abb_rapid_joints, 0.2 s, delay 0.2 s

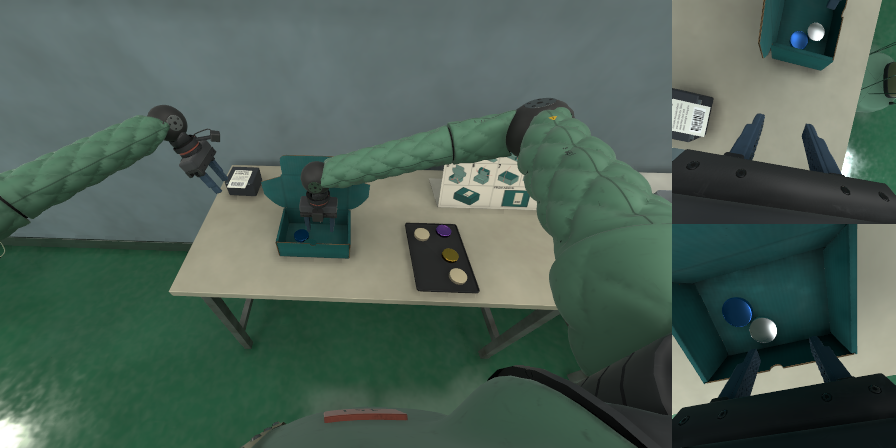R joints 84 35 -109 106 78 -70 89, 706 -82 895, 0 0 -100, -25 -97 0, 66. L joints 72 44 -76 90 94 -81 -62, 843 208 1022, -8 -33 -94, -97 25 0, 51. Torso joints 796. Base. Head -12 48. Camera 144 -12 1552, 65 -14 -75, -21 -98 1
T_ROB_R: MoveAbsJ [84.2,35.0,-108.8,106.2,78.0,-70.1,88.7], vmax, fine, tool0;
T_ROB_R: g_MoveTo 65.6;
T_ROB_L: MoveAbsJ [71.8,44.5,-75.9,90.4,94.2,-80.8,-61.5], vmax, fine, tool0;
T_ROB_L: g_MoveTo 50.5;
Set_torso [795.8];
Set_base [0.0,0.0,0.0];
Set_head [-12.1,48.0];

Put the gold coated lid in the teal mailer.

T_ROB_R: MoveAbsJ [86.2,47.7,-110.1,113.7,77.3,-70.1,83.3], vmax, fine, tool0;
T_ROB_L: MoveAbsJ [71.8,44.5,-75.9,90.3,94.2,-80.8,-61.6], vmax, fine, tool0;
Set_base [0.1,0.1,0.1];
